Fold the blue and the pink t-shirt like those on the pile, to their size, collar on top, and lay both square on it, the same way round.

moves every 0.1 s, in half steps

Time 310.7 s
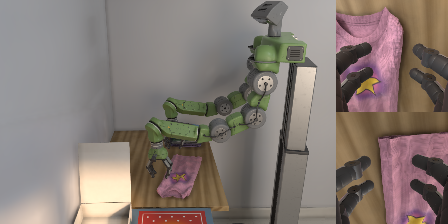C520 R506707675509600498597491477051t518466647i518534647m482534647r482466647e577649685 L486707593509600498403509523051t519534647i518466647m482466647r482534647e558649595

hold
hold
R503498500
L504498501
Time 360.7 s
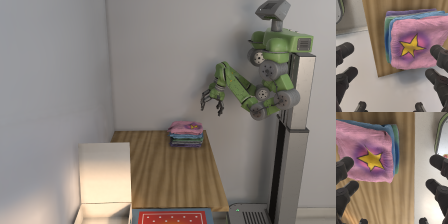C520 R566667751470595496595530492097t518443647i518556647m482556647r482443647e650647751 L563667719471595515405470508097t518557647i518443647m482443647r482557647e625648661

R507486498t500494500i500507500m500507500r500493500 L506486494499500499500t500507500i500493500m500493500r500507500
R506488500t500499500i500501500m500502500r500498500 L507488496497500497500t500501499i500498499m500498499r500502499
R507488498500500497500t500493500i500507500m500507500r500493500 L507488496t500506499i500493499m500493499r500507499
R507488498t500498500i500502500m500502500r500498500 L506490497500500497500t500502500i500498500m500498500r500502500
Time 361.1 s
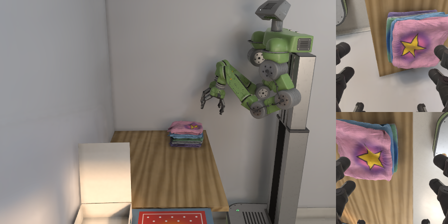C520 R567664751471596496596528492107t518439647i518561647m482562647r482438647e650645751 L564664718473595514404472508107t518562646i518438647m482438647r482562647e625646661

R504488499t500493499i500507499m500506499r500493499 L504490496t500507500i500493500m500493500r500507500
R504492499t500492500i500510499m500510499r500490499 L504492496t500510501i500490500m500490500r500510500
R503494500 L504494496
Rt500494500i500506500r500494500 Lt500505500
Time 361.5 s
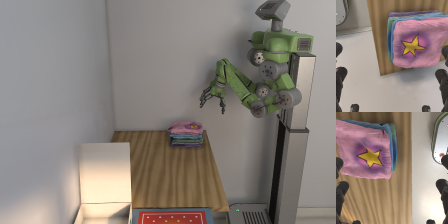C520 R568662751472596496596528492126t518429647i518572646m482572646r482428646e650644751 L565663717474595514404472508126t518573647i518427646m482427647r482573646e625644661

hold
hold
hold
hold
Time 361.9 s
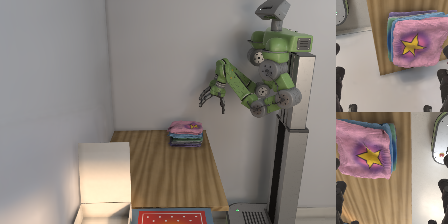C520 R568662751472596495596528492126t518426646i518574646m482574646r482426646e650644751 L565662717474595514404472508126t518574647i518426646m482426647r482574646e625644661

hold
hold
hold
hold
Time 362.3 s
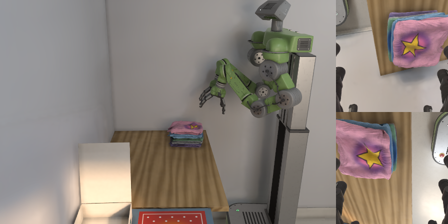C520 R568662751472596495596528492126t518426647i518574646m482574646r482426647e650644751 L565662717474595514404472508126t518574647i518426646m482426647r482574646e625644661

hold
hold
hold
hold
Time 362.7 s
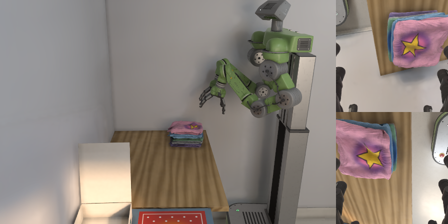C520 R568662751472596495596528492126t518426647i518574646m482574646r482426647e650644751 L565662717474595514404472508126t518574647i518426646m482426647r482574646e625644661

done
